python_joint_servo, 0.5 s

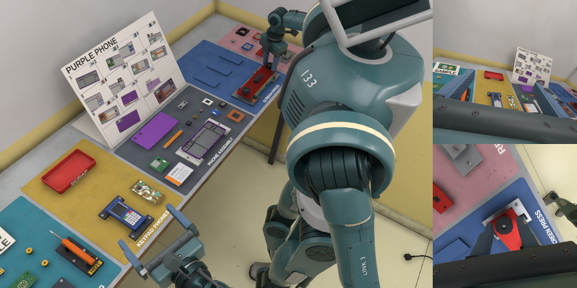R joints -39 52 35 86 61 -80 -72, 205 -618 53, -1 0 -100, -74 68 1, 43. L joints -30 23 32 123 -72 51 -62, 379 309 269, 80 -59 -7, -58 -80 12, 110. Torso joints 509. Base. Camera 197 677 993, 10 -65 -75, -97 -22 6
right.servo_j([-0.672, 0.904, 0.610, 1.499, 1.065, -1.390, -1.259])
right.gripper.move(0.043)
left.servo_j([-0.517, 0.400, 0.563, 2.145, -1.261, 0.891, -1.085])
left.gripper.move(0.110)
torso.move(0.509)
base.move(0.000, 0.000, 0.000)

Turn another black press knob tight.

right.servo_j([-0.819, 1.020, 0.571, 1.504, 1.198, -1.245, -2.383])
